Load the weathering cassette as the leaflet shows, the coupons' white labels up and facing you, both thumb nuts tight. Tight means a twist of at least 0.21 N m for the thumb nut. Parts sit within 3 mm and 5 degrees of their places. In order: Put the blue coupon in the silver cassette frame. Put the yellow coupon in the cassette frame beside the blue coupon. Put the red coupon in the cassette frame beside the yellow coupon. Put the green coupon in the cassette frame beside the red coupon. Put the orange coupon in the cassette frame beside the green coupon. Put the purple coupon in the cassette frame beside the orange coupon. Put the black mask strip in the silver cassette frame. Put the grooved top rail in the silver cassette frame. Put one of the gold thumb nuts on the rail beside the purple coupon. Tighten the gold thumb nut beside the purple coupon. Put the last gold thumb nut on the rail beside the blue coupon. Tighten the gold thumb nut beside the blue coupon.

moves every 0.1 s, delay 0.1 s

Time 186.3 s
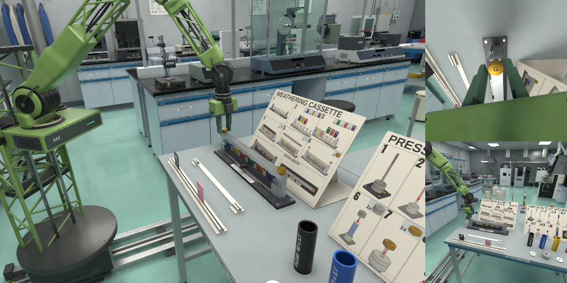C523 R510600515501600500580499560036e439447523

hold
R500500500500500500464
hold
hold
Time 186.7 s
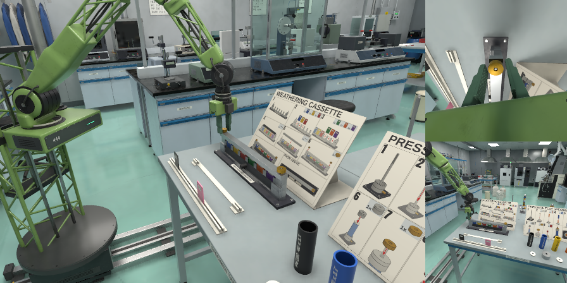C523 R510600515501600500577499564035e439447523

hold
hold
hold
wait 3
R500500500500506500500
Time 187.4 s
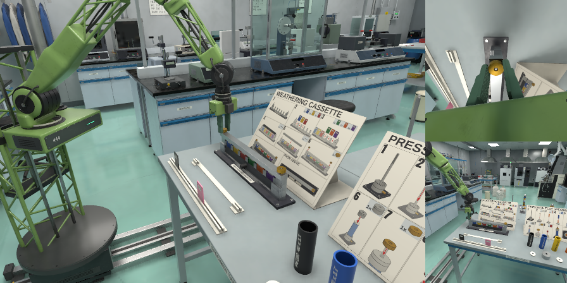C523 R510600514500600500577500564027e439447523

R500500500500511500500
R500500500500513500500
R500500500500512500500
R500500500500508500500
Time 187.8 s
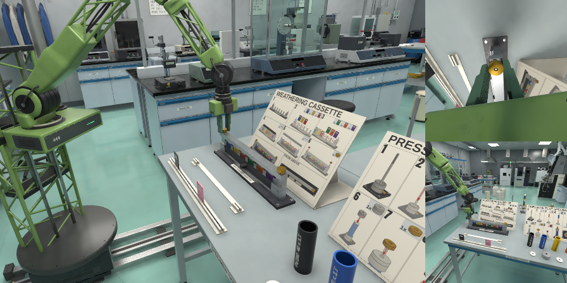C523 R510600514500600500584500554027e439447523

hold
hold
R500500501500506500500
R500500501500511500500
